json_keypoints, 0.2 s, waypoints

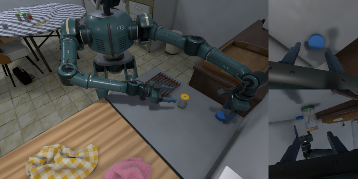R 454 278 95, 14 96 -23, -99 15 0, 70. L 580 517 56, 0 0 -100, -89 46 0, 64. Base. Camera 878 20 602, -69 10 -71, 16 99 -1
{"right": {"points": [437.2, 162.7, 123.4, 498.6, 271.6, 95.1, 409.5, 284.7, 95.3]}, "left": {"points": [580.0, 517.5, 176.3, 542.9, 536.5, 56.2, 617.3, 497.8, 56.4]}, "base": [0.0, 0.0, 0.000]}

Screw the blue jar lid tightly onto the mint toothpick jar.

{"right": {"points": [437.1, 162.3, 123.6, 498.8, 271.2, 95.4, 409.1, 284.3, 95.6]}, "left": {"points": [580.0, 516.8, 176.6, 543.1, 536.5, 56.5, 617.5, 497.7, 56.6]}, "base": [-0.1, 0.1, 0.000]}
